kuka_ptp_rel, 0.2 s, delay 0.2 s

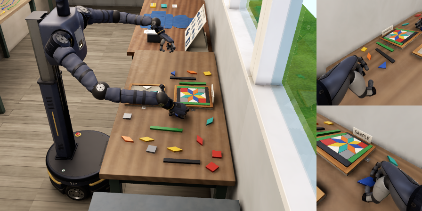R joints 54 30 -48 46 81 -47 -12, 711 -260 2, -4 34 -94, 98 21 4, 21, tips 17 21 107, 17 72 107, 6 44 74, -10 40 66, -22 39 59. L joints 57 58 -59 82 89 -50 5, 621 302 113, -5 -33 -94, -96 26 -4, 19, tips 17 -23 106, 17 -70 108, 6 -44 74, -10 -40 66, -22 -39 59. Torso joints 732. Base. Camera 689 -1705 1095, -5 81 -58, 100 6 0

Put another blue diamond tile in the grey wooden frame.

R: GRIP(14.8)
R: SET_thumb({thumb_x -1.2, thumb_y -3.1, thumb_z 0.1})
R: SET_index({index_x -0.3, index_y -0.3, index_z 0.1})
L: GRIP(19.6)
